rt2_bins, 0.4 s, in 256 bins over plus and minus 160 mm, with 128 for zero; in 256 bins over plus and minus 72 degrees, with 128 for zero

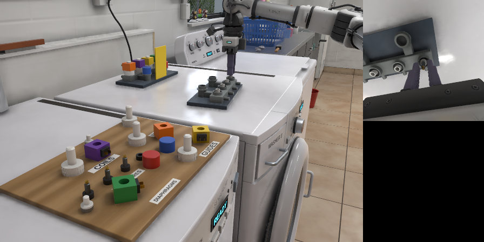R 708 -371 69, -1 0 -100, 13 -99 0, 18. Base. Camera 342 712 317, 43 -83 -36, -89 -46 0

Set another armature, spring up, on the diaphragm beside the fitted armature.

0 128 133 146 128 128 128 213 128 128 128
